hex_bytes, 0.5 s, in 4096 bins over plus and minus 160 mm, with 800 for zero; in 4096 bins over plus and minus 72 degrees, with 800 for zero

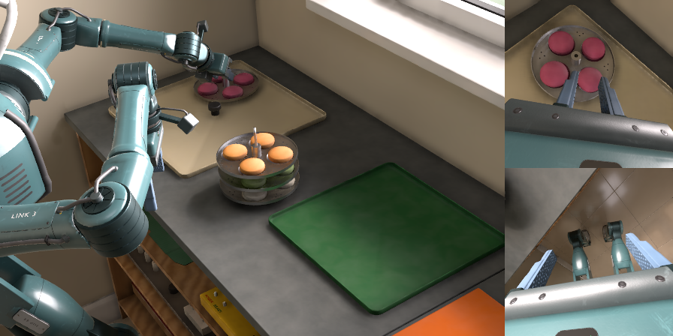R -250 830 1215, 0 100 0, -1 0 -100, 110. L -165 985 1920, 31 71 63, 90 -1 -44, 32. Base. Camera 1824, -5 55 83, 100 9 0

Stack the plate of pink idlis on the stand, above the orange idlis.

800800800800800800000915699A5983680D7C7B47800800800
